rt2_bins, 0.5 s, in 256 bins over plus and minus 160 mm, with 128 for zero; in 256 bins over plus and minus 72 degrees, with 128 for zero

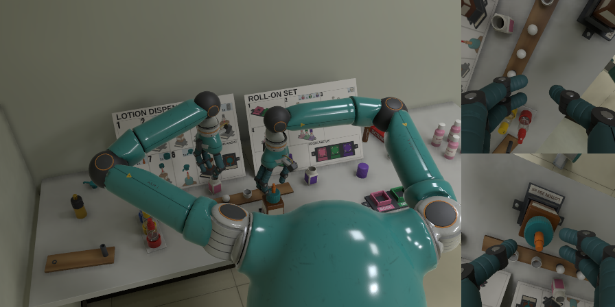R 374 104 171, 1 0 -100, -63 78 -1, 48, tips 0 -33 145, 12 32 146, -12 32 146. L 400 291 211, 5 2 -100, -75 -66 -5, 25, tips 0 22 146, 12 -20 147, -12 -20 147. Base. Camera -577 200 1058, 78 2 -63, 1 -100 -3

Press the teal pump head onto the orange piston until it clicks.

0 128 128 186 128 128 128 157 128 128 128 128 128 128 128 128 128 128 128 128 128 128 128 205 128 128 128 128 128 128 128 128 128 128 128 128
